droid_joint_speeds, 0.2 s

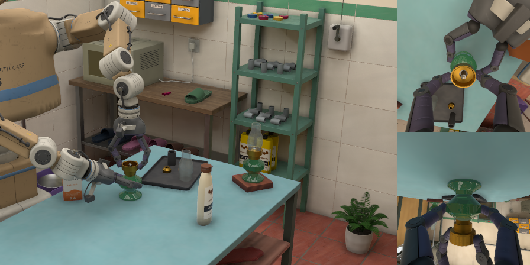R joints 74 -4 -116 43 -1 31 -14, 483 139 787, 5 88 -47, -100 6 0, 61, tips 0 -39 146, 0 38 146. L joints 114 -1 -137 70 -51 34 -166, 483 143 840, 0 0 -100, -87 -49 0, 44, tips 0 30 146, 0 -31 146. Torso joints 425. Base. Camera 1715 -988 1542, -61 71 -34, 75 66 3

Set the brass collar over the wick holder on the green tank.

[0.00, 0.00, 0.00, 0.00, 0.00, 0.00, 0.00, 0.63, 0.000, 0.000, 0.000, 0.000, 0.000, 0.000, -0.09, 0.05, 0.24, -0.13, -0.31, -0.08, 0.91, 0.59, 0.000, 0.023, 0.001, 0.000, -0.021, 0.001, 0.000, 0.000, 0.000, 0.00]
